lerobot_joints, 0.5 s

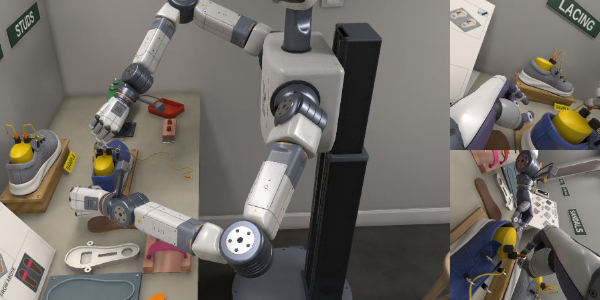R joints 114 22 -125 101 46 -14 21, 611 38 162, 65 7 -76, 0 100 9, 0, tips 15 38 124, 16 57 125, 7 44 67, -10 42 60, -22 40 54. L joints 40 55 -56 99 49 -9 81, 633 164 96, 28 -87 -41, -96 -23 -17, 6, tips 15 -32 124, 15 -62 125, 6 -43 74, -10 -40 66, -21 -39 59. Torso joints 632. Base. Camera 272 1180 870, -2 -84 -54, -100 3 -1
{"right_j1.pos": 114.1, "right_j2.pos": 22.1, "right_j3.pos": -125.2, "right_j4.pos": 101.1, "right_j5.pos": 46.0, "right_j6.pos": -14.4, "right_j7.pos": 20.5, "right_grip.pos": 0, "right_thumb_x.pos": 14.8, "right_thumb_y.pos": 38.1, "right_thumb_z.pos": 123.8, "right_index_x.pos": 16.0, "right_index_y.pos": 56.5, "right_index_z.pos": 125.1, "right_middle_x.pos": 6.7, "right_middle_y.pos": 44.4, "right_middle_z.pos": 67.1, "right_ring_x.pos": -10.3, "right_ring_y.pos": 42.2, "right_ring_z.pos": 60.0, "right_little_x.pos": -21.9, "right_little_y.pos": 40.2, "right_little_z.pos": 54.4, "left_j1.pos": 40.2, "left_j2.pos": 54.7, "left_j3.pos": -55.5, "left_j4.pos": 99.1, "left_j5.pos": 48.9, "left_j6.pos": -9.0, "left_j7.pos": 80.5, "left_grip.pos": 6, "left_thumb_x.pos": 15.3, "left_thumb_y.pos": -31.7, "left_thumb_z.pos": 124.4, "left_index_x.pos": 15.4, "left_index_y.pos": -61.7, "left_index_z.pos": 125.2, "left_middle_x.pos": 6.2, "left_middle_y.pos": -43.4, "left_middle_z.pos": 74.2, "left_ring_x.pos": -9.5, "left_ring_y.pos": -39.8, "left_ring_z.pos": 65.9, "left_little_x.pos": -21.2, "left_little_y.pos": -38.8, "left_little_z.pos": 59.1, "t1.pos": 632.0, "forward.pos": 0.0, "left.pos": 0.0, "turn_left.pos": 0.0}

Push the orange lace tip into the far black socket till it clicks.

{"right_j1.pos": 114.1, "right_j2.pos": 22.0, "right_j3.pos": -125.3, "right_j4.pos": 101.1, "right_j5.pos": 46.1, "right_j6.pos": -14.3, "right_j7.pos": 20.5, "right_grip.pos": 8, "right_thumb_x.pos": 15.5, "right_thumb_y.pos": 31.1, "right_thumb_z.pos": 124.2, "right_index_x.pos": 15.1, "right_index_y.pos": 63.1, "right_index_z.pos": 125.6, "right_middle_x.pos": 6.0, "right_middle_y.pos": 43.9, "right_middle_z.pos": 74.1, "right_ring_x.pos": -10.2, "right_ring_y.pos": 40.4, "right_ring_z.pos": 65.7, "right_little_x.pos": -20.8, "right_little_y.pos": 39.0, "right_little_z.pos": 59.4, "left_j1.pos": 40.2, "left_j2.pos": 54.7, "left_j3.pos": -55.5, "left_j4.pos": 99.1, "left_j5.pos": 48.9, "left_j6.pos": -9.0, "left_j7.pos": 80.5, "left_grip.pos": 6, "left_thumb_x.pos": 15.4, "left_thumb_y.pos": -31.9, "left_thumb_z.pos": 124.3, "left_index_x.pos": 15.3, "left_index_y.pos": -61.9, "left_index_z.pos": 125.2, "left_middle_x.pos": 6.1, "left_middle_y.pos": -43.5, "left_middle_z.pos": 74.0, "left_ring_x.pos": -9.5, "left_ring_y.pos": -39.8, "left_ring_z.pos": 65.9, "left_little_x.pos": -21.0, "left_little_y.pos": -38.7, "left_little_z.pos": 59.1, "t1.pos": 632.0, "forward.pos": 0.0, "left.pos": 0.0, "turn_left.pos": 0.0}
